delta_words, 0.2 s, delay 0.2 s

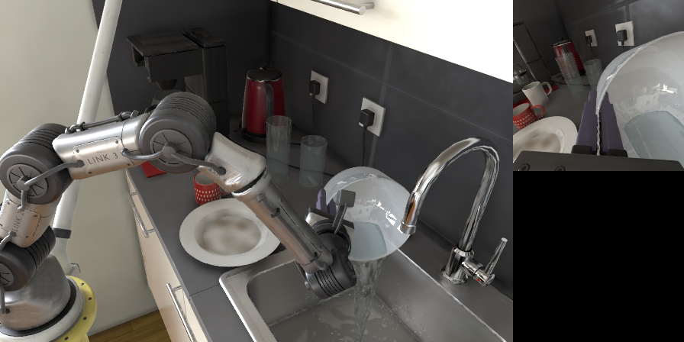R 134 473 652, 12 14 98, 93 33 -16, 3. Camera 625, 0 54 84, 100 0 0

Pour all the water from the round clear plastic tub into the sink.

R right 1 up 5 near 26 tipaway 12 close 2
